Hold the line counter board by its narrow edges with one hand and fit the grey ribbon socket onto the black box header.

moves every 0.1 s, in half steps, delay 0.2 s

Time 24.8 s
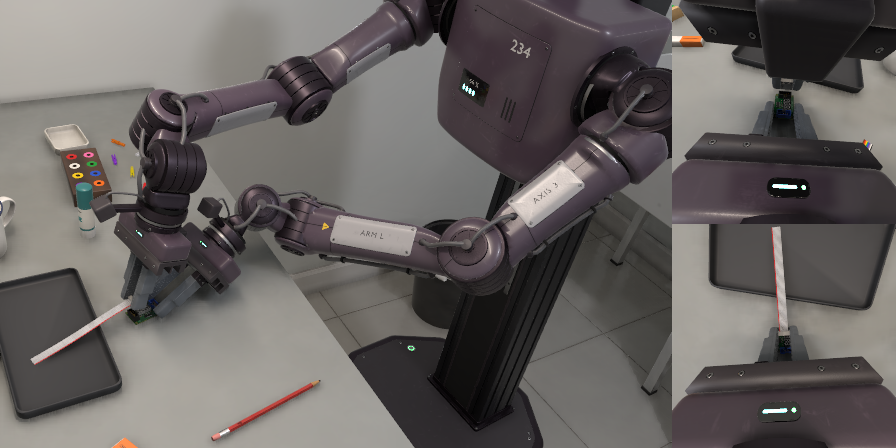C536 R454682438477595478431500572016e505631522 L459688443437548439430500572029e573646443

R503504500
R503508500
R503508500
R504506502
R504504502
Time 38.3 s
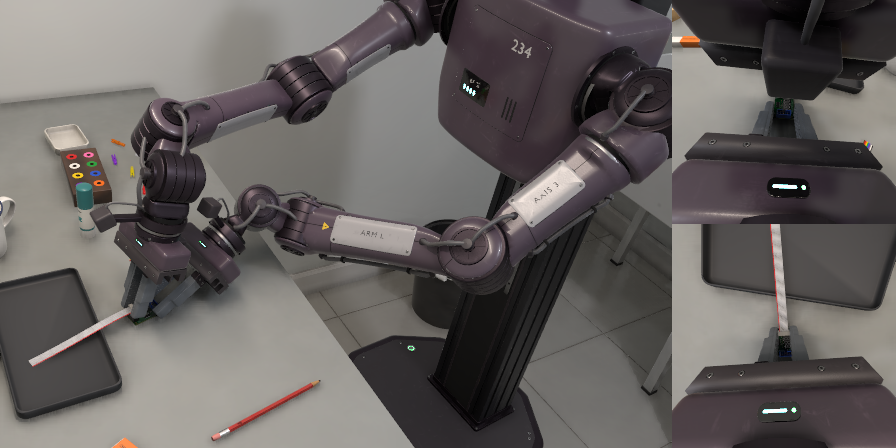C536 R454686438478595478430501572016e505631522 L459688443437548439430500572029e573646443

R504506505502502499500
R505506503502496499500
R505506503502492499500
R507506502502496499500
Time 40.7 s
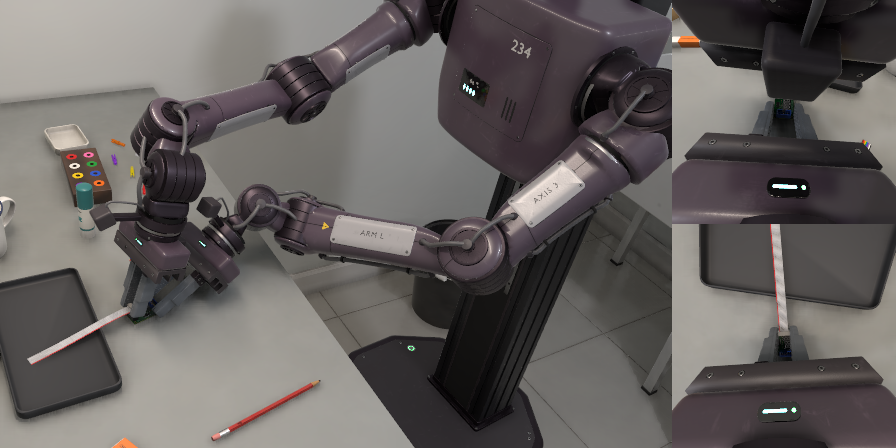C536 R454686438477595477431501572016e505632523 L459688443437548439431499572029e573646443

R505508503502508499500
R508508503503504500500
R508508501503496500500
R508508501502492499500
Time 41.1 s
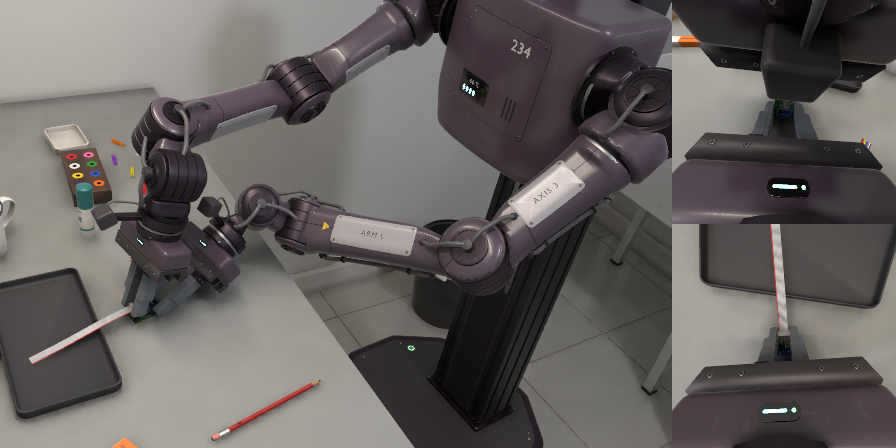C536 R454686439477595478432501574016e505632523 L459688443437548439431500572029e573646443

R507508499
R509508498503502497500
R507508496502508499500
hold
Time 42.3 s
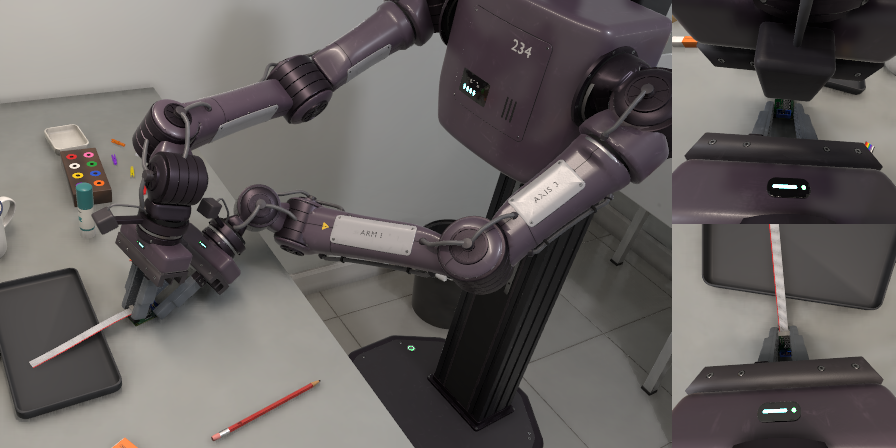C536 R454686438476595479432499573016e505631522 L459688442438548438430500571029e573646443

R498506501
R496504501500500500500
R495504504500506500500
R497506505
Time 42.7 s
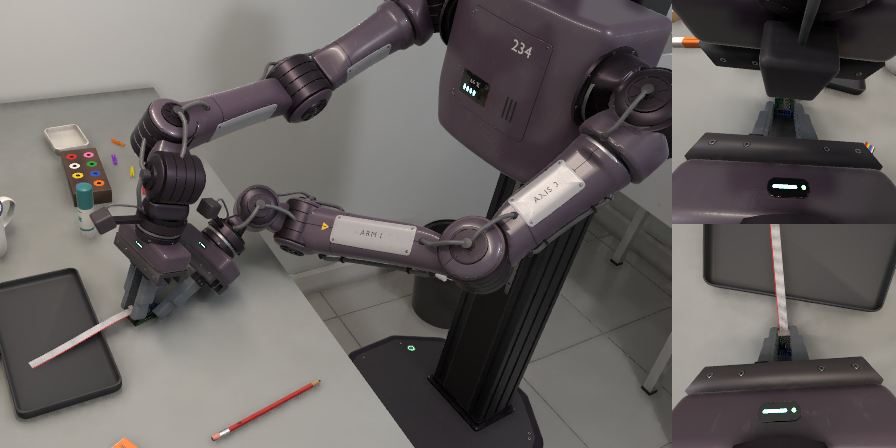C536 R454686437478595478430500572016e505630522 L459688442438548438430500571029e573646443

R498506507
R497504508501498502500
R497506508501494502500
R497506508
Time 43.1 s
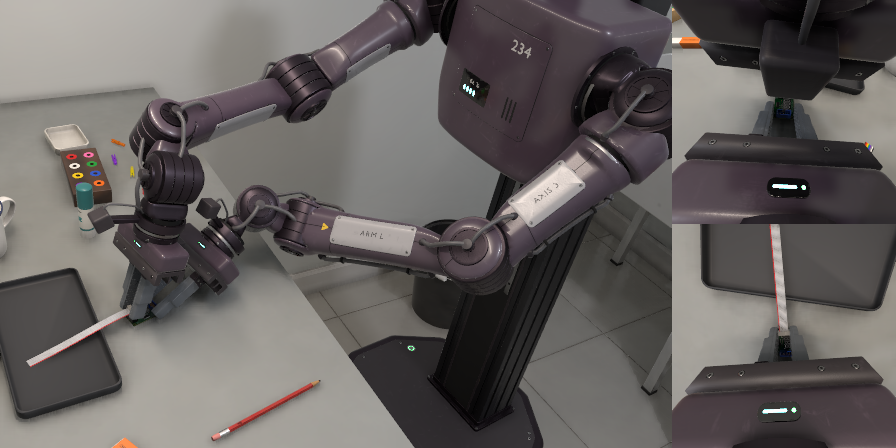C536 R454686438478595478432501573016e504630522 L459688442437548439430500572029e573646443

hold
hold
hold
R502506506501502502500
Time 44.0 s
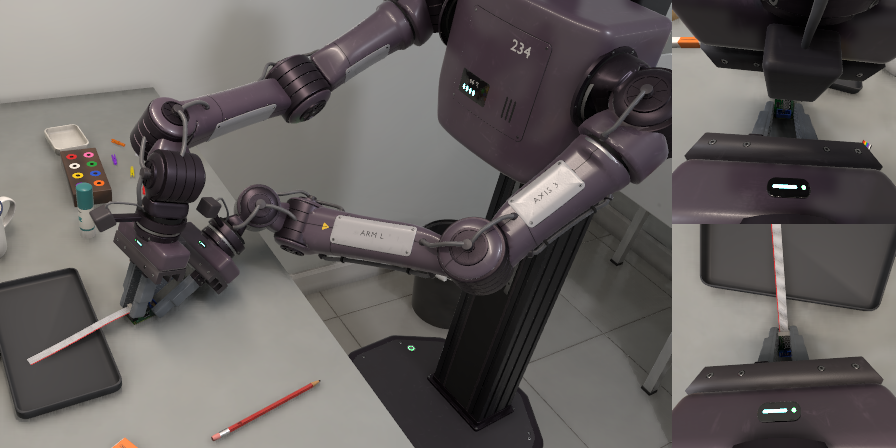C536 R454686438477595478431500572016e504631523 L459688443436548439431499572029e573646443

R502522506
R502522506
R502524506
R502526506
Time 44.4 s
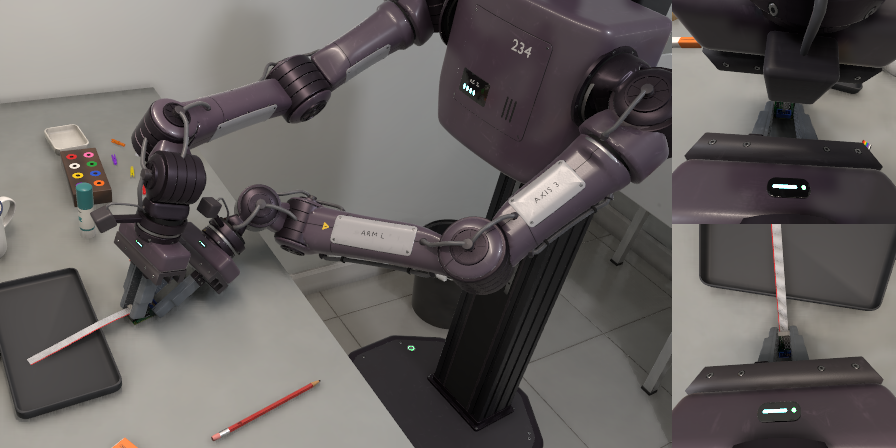C536 R454687438477595477431500572016e504631523 L459688443436548439431499572029e573646443

R502530506
R502532506
R501500502502500499500 L502500499500500500500
hold
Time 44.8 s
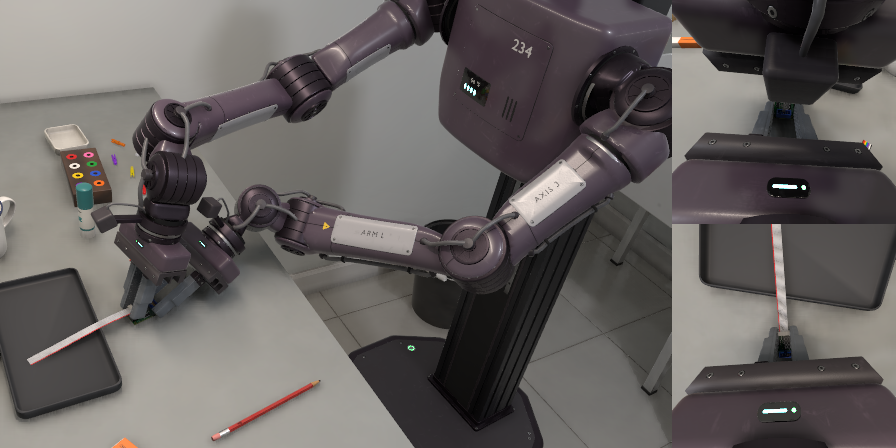C536 R454687438476594477431500572016e504631523 L459688443436548439431499572029e573646443

hold
hold
hold
hold
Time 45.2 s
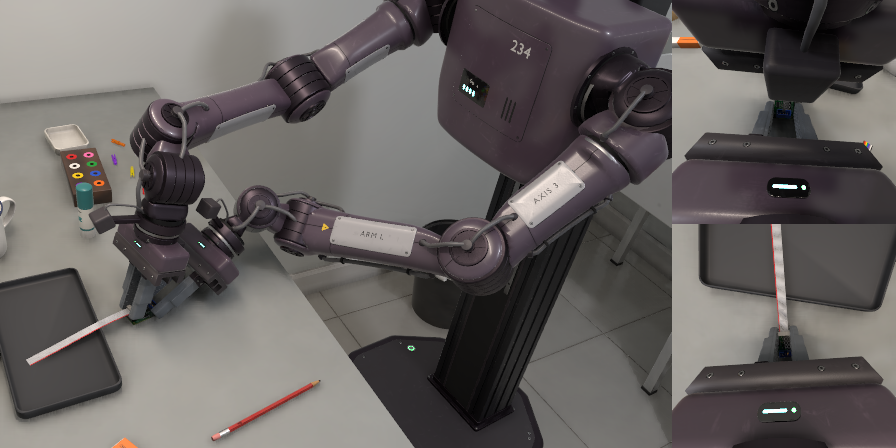C536 R454687438477595478431500572016e504631523 L459688443436548439431499572029e573646443

R504498505502502499500
hold
R504496505
R503494503
hold
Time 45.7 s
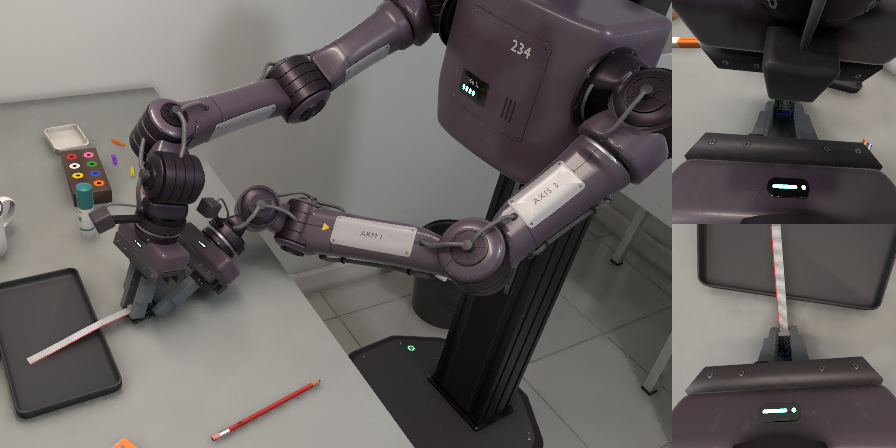C536 R454687438478595478431500573016e504631523 L459688443436548440431500572029e573646443

hold
hold
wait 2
R504498502
hold
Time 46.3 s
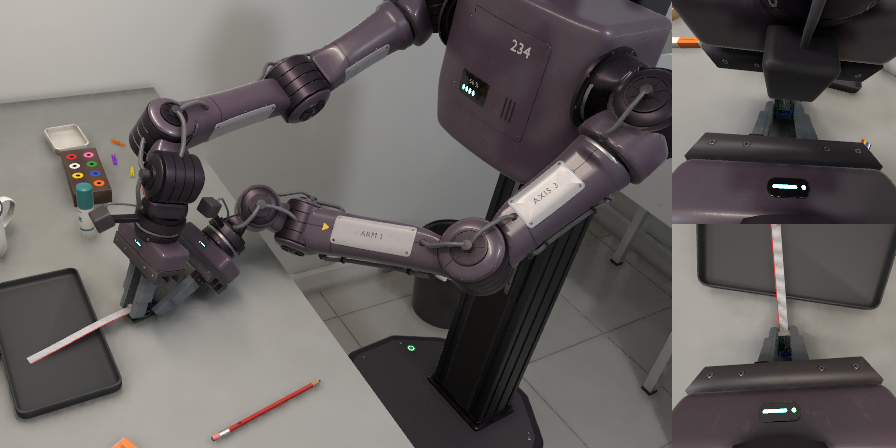C536 R454687439478595478432500573016e504631523 L459688443436548440431500572029e573646443

R503500503
R503502503501500502511 L502498496500500500515
hold
hold
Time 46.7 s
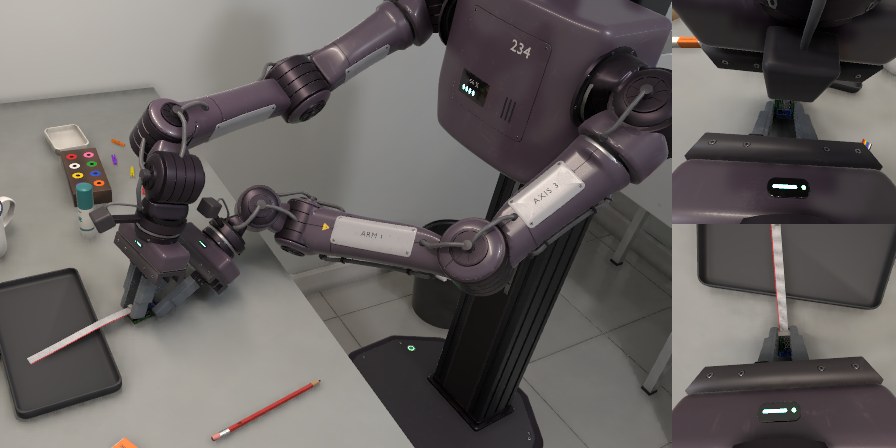C536 R454687438477595478432500573016e504631523 L459688443436548440431500572029e573647443

L500498500
hold
hold
L504496502
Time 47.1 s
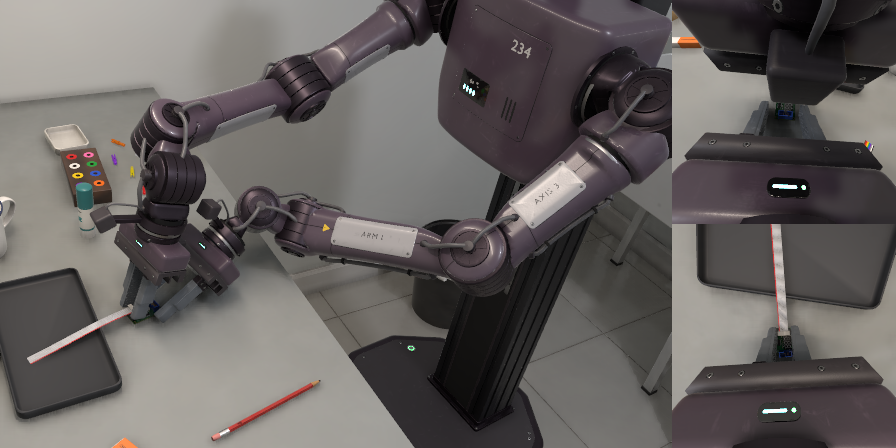C536 R454687439477595479432500573027e504631523 L459688442436548440431500572044e573646443

R504488499 L510492505
R503476500500500500540 L516486513500498500526
R501450502500500500540 L531472526
R497426503500500500529 L545456540
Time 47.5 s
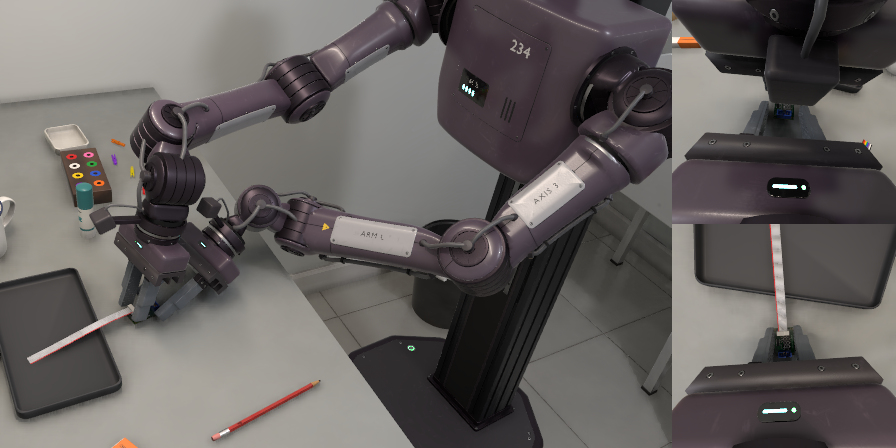C536 R454687439477595479432500573027e504631523 L459688443436548440431500572044e573646442

R493410504 L556444550
R488404508502498499500 L560438554
R484408509 L557442551
R484420509 L552450545500500500500
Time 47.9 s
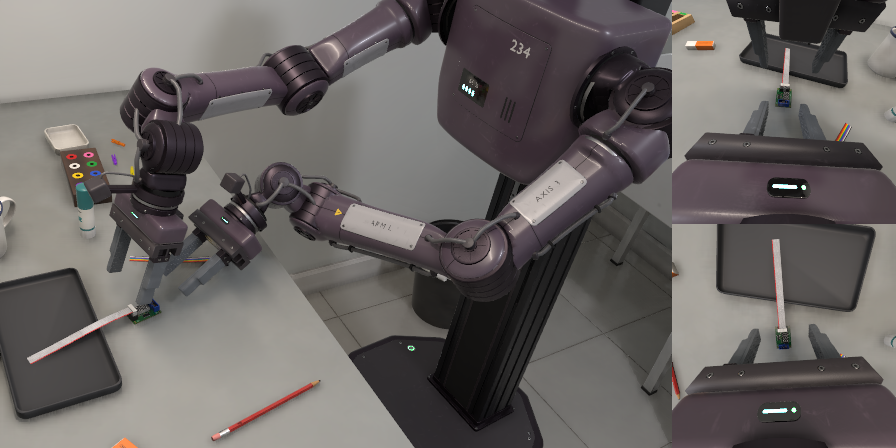C536 R452670439477595479431500573070e502621519 L469678453436548439431499572044e571640435

R488446508e500458482 L536464530
R495470504e504484489 L520478517
R501490502e503496495 L509490508
hold
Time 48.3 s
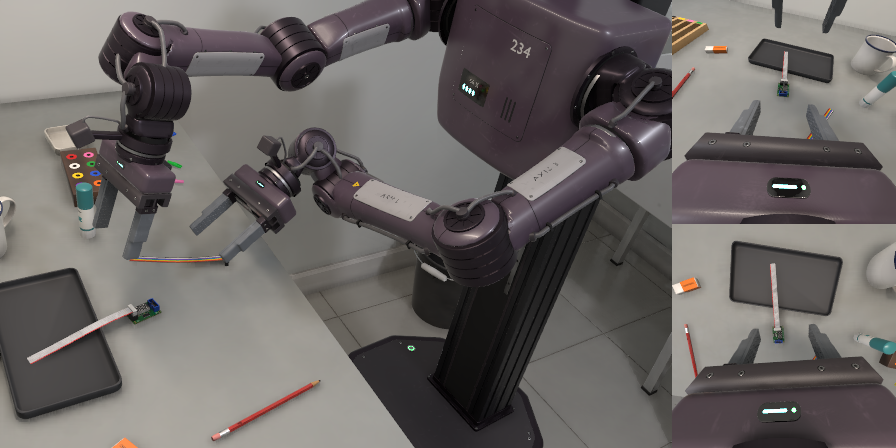C536 R448656441478595479431500572070e501613516 L478669461436548440431499572070e566630432

hold
hold
hold
hold
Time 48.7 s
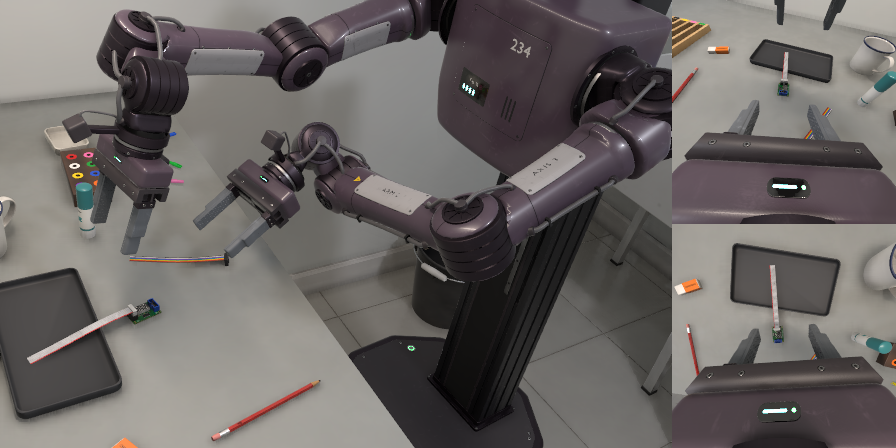C536 R448655440478595479431500572070e501613515 L478668462437548439431499572070e566630432

hold
hold
hold
hold
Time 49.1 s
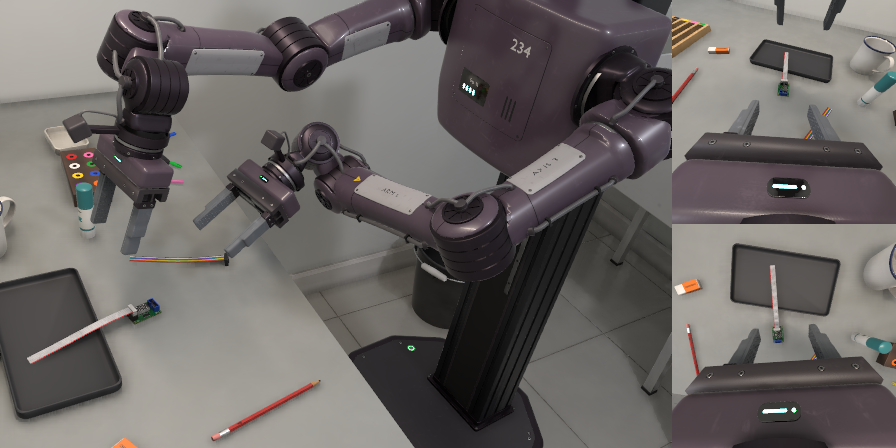C536 R448655440478595479431500572070e501613515 L478668462437548439431499572070e566630432

hold
hold
hold
hold
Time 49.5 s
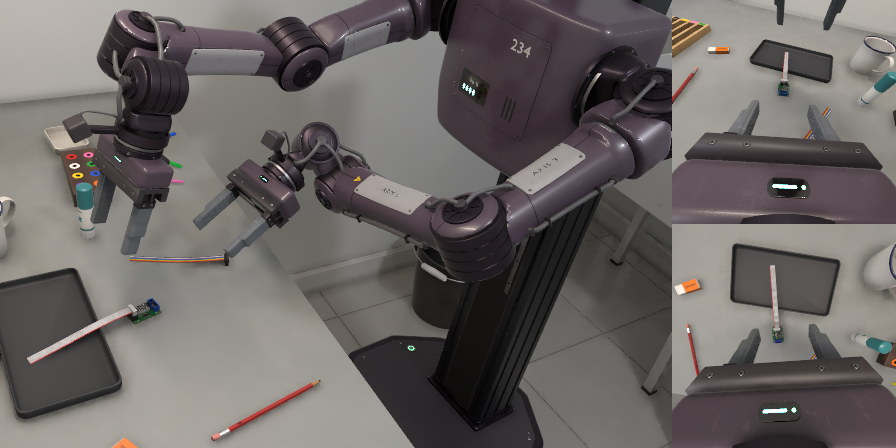C536 R448655440478595479431500572070e501613516 L478668462437548439431499572070e566630432

done
